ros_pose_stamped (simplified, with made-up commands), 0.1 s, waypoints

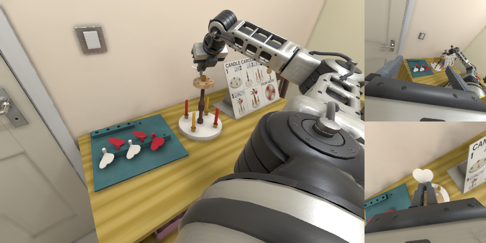R 365 -656 273, 48 -45 -75, -68 -73 0, 9. L 345 166 499, 45 -88 -17, -86 -48 20, 110. Base. Head -58 37. Camera 87 -74 482, 43 -68 -60, -84 -54 0
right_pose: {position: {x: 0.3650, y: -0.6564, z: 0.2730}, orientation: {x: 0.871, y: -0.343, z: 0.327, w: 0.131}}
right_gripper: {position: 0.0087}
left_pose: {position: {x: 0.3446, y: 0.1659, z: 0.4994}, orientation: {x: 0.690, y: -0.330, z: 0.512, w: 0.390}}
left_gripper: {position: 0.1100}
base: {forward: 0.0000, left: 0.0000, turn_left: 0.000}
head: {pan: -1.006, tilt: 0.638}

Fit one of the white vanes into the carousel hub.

right_pose: {position: {x: 0.3653, y: -0.6561, z: 0.2656}, orientation: {x: 0.871, y: -0.342, z: 0.327, w: 0.130}}
right_gripper: {position: 0.0000}
left_pose: {position: {x: 0.3451, y: 0.1654, z: 0.4991}, orientation: {x: 0.690, y: -0.330, z: 0.512, w: 0.390}}
base: {forward: -0.0001, left: -0.0001, turn_left: 0.000}
head: {pan: -0.989, tilt: 0.635}
